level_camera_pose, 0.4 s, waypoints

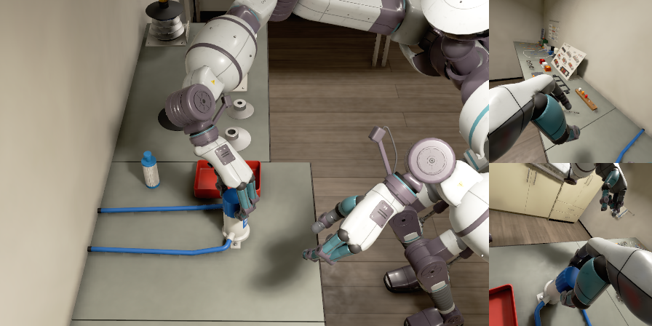R -34 1000 888, 0 100 -1, 65 -1 -76, 49, tips 22 20 153, 30 91 154, 6 89 154. L 121 866 670, -66 73 20, 30 1 95, 26, tips 22 -26 153, 22 -91 155, 8 -55 93. Camera 1114, -1 70 71, 100 1 0
R491750472500600499565499424049t500500500i500500500m500500500 L530716417434573520530501595026t500500500i500500500m500500500

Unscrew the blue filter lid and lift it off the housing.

R491750472500600499575499433033t502531493i499479495m500488497 L530716417434573520530501595027m501500500
